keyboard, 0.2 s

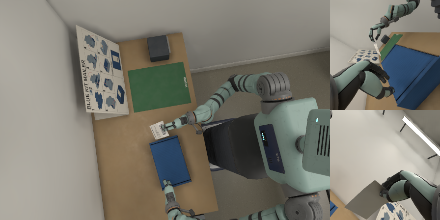R 17 1026 75, -83 50 -24, -48 -87 -14, 0, tips 12 40 103, 19 46 104, 4 49 105. L 31 1085 -199, -15 98 14, 25 17 -95, 20, tips 13 -23 104, 18 -55 105, 4 -56 106. Base. Camera 1209, 2 99 16, 100 -2 0

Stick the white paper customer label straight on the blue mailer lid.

R> d10 f2 s45 L> f1
